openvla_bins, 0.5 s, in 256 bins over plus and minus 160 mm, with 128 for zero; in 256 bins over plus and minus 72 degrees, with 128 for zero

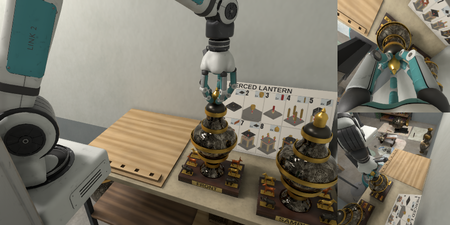R 150 -49 717, 5 88 47, 74 29 -61, 22, tips 0 -17 147, 18 -5 146, 11 17 146, -12 16 146, -17 -6 147. Base. Camera 641, -5 -88 -48

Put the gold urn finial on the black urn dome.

128 128 128 133 216 175 12 128 129 127 128 128 128 128 128 128 128 128 128 128 128 128 128 128 128
